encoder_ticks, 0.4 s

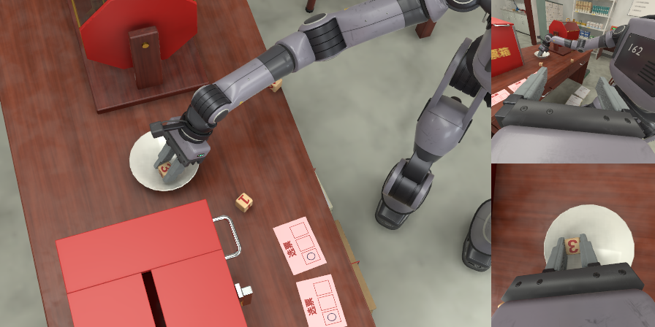R joints 41 48 -10 50 -142 64 8, 556 -648 786, 47 -26 -84, -49 -87 0, 27. L joints 49 26 -18 90 121 -90 127, 435 105 1062, -26 -96 -14, -96 27 -5, 94. Torso joints 304. Camera 1105 -248 2222, -40 -16 -90, -46 89 4
2518,2594,1933,2621,432,2772,2134,27,2604,2343,1844,3075,3423,1021,3488,94,304

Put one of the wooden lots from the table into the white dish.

2517,2593,1932,2621,428,2770,2140,42,2604,2343,1843,3075,3423,1021,3489,94,304
